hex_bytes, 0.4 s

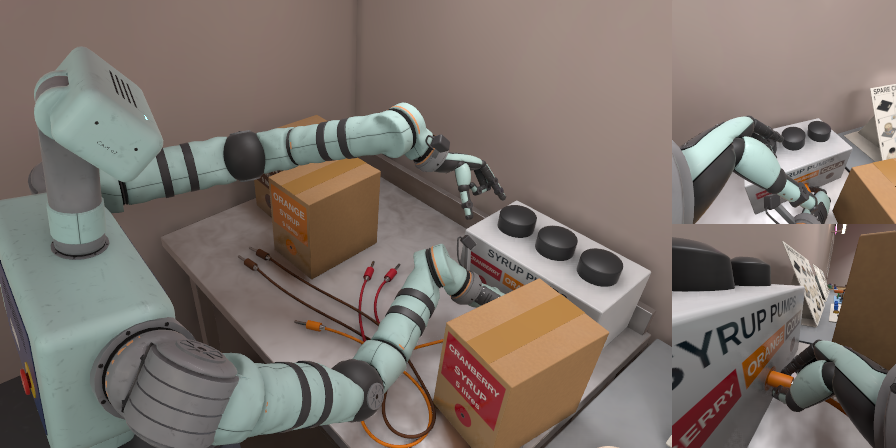R 344 784 771, 54 73 42, 64 -4 -76, 0, tips 10 32 102, 14 48 104, 6 38 52. L 259 548 796, 43 73 -53, -77 -1 -64, 54, tips 13 6 105, 13 -84 105, 5 -37 62. Base. Camera 828, 0 60 80, 100 0 0

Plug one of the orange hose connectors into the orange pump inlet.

7D87FB7CE800800800FFF8058137F08037F37F68008008008058057FD80080080054A800800800800800800800800800800800800
